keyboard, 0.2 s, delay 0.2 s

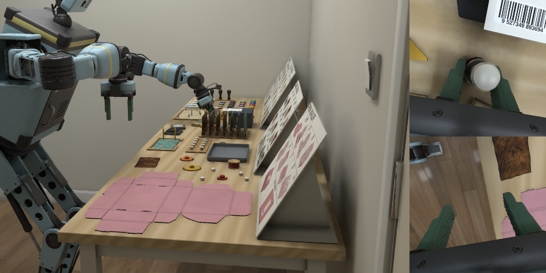R -297 359 1729, 0 100 -1, 99 0 -13, 66. L 54 511 2399, 46 88 -8, -16 0 -99, 32. Base. Camera 533, 0 24 97, 100 0 0

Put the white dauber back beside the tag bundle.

L> z28
